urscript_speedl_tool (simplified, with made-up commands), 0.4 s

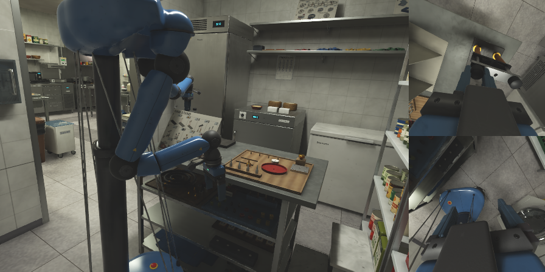R 69 465 859, 14 99 6, 45 -1 -89, 94. L -117 281 1812, 0 100 0, 38 0 93, 29. Base. Camera 1383, 1 26 96, 100 -5 0

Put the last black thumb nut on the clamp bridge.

right: speedl(in_tool([0.000, 0.000, 0.000, 0.00, 0.00, 0.00]), a=5)
right: rq_move(0)
left: speedl(in_tool([-0.001, -0.001, 0.001, 0.01, 0.01, 1.95]), a=5)
left: rq_move(254)
set_base([0.000, 0.000, 0.000])
